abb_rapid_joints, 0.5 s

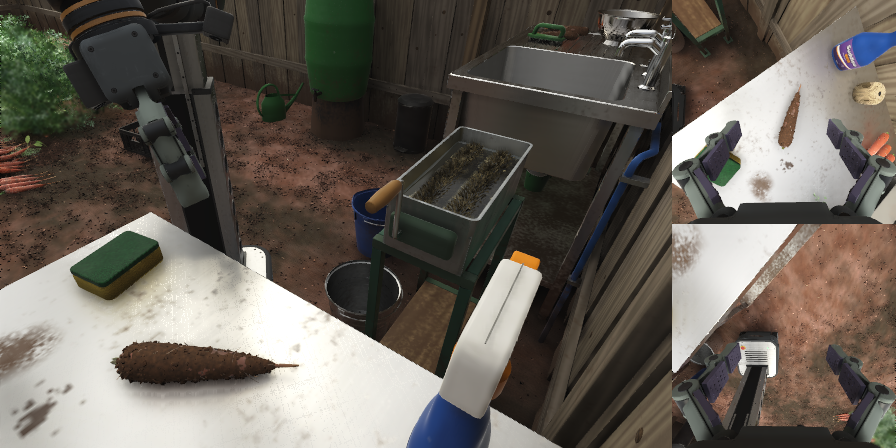R joints 45 4 64 3 -109 -2, 621 -252 1015, 0 0 -100, 0 -100 0, 106. L joints 55 -12 53 -28 -93 -73, 707 180 1076, 28 32 -90, 92 17 35, 106. Torso joints 835. Camera 1052 259 1280, -79 14 -60, 16 99 1
T_ROB_R: MoveAbsJ [45.3,4.2,63.6,3.1,-108.8,-2.0], vmax, fine, tool0;
T_ROB_R: g_MoveTo 105.9;
T_ROB_L: MoveAbsJ [54.6,-12.2,52.9,-28.1,-92.8,-72.7], vmax, fine, tool0;
T_ROB_L: g_MoveTo 106.0;
Set_torso [834.8];

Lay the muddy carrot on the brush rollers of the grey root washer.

T_ROB_R: MoveAbsJ [45.3,4.2,63.5,3.2,-108.7,-2.0], vmax, fine, tool0;
T_ROB_L: MoveAbsJ [53.5,-16.4,55.9,-35.7,-79.8,-118.6], vmax, fine, tool0;
